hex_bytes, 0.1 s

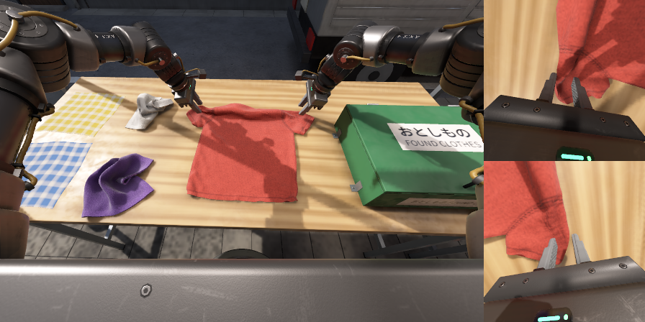R 241 477 578, -20 95 25, 4 -25 97, 30. L -175 478 591, 27 93 24, -3 25 -97, 30. Base. Head 0 56. Camera 1318, 0 83 56, 100 0 0

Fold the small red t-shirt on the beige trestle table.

8218867A076E8077E1BAE8227787A288180C828B9A800800800800800
